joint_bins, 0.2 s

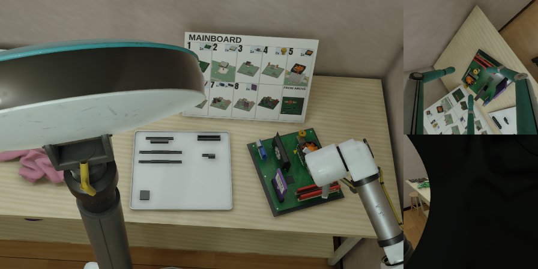R joints 106 86 -75 119 -104 97 91, 493 -441 236, 44 -24 -87, -37 83 -41, 89, tips 0 -51 199, 44 26 199, -44 25 199. Torso joints 277. Base. Camera -145 -156 1472, 48 6 -88, 17 -98 3

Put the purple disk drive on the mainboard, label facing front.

done
